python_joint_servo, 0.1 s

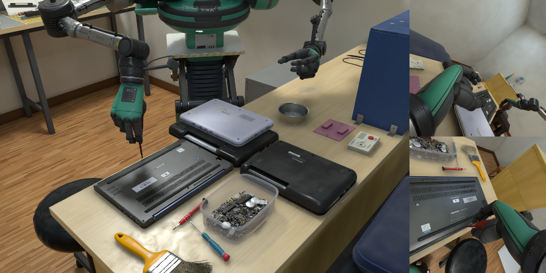R joints 80 57 -83 107 52 -75 65, 530 -234 94, -17 -2 -99, 96 -21 -16, 10, tips 15 33 124, 23 59 125, 6 56 125, -10 43 56, -22 42 51. L joints -66 59 31 138 41 22 95, 363 211 207, 37 -93 -2, -93 -36 -3, 42, tips 15 -18 124, 23 -75 126, 6 -75 125, -10 -40 66, -21 -39 60. Torso joints 228. Base. Camera 1373 -137 584, -85 8 -51, 11 99 -2
right.servo_j([1.388, 1.003, -1.442, 1.866, 0.901, -1.307, 1.137])
right.gripper.move(0.010)
right.move_thumb(0.015, 0.033, 0.124)
right.move_index(0.023, 0.059, 0.125)
right.move_middle(0.006, 0.056, 0.125)
right.move_ring(-0.010, 0.043, 0.056)
right.move_little(-0.022, 0.042, 0.051)
left.servo_j([-1.156, 1.022, 0.547, 2.401, 0.717, 0.387, 1.655])
left.gripper.move(0.042)
left.move_thumb(0.015, -0.018, 0.124)
left.move_index(0.023, -0.075, 0.126)
left.move_middle(0.006, -0.075, 0.125)
left.move_ring(-0.010, -0.040, 0.066)
left.move_little(-0.021, -0.039, 0.060)
torso.move(0.228)
base.move(0.000, 0.000, 0.000)

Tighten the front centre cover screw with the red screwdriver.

right.servo_j([1.382, 1.069, -1.431, 1.845, 1.076, -1.071, 0.567])
right.gripper.move(0.001)
right.move_thumb(0.017, 0.049, 0.118)
right.move_index(0.022, 0.049, 0.122)
right.move_middle(0.006, 0.053, 0.123)
right.move_ring(-0.010, 0.044, 0.056)
right.move_little(-0.021, 0.042, 0.050)
left.servo_j([-1.154, 1.024, 0.546, 2.399, 0.717, 0.387, 1.655])
left.move_thumb(0.015, -0.018, 0.125)
left.move_ring(-0.010, -0.041, 0.066)
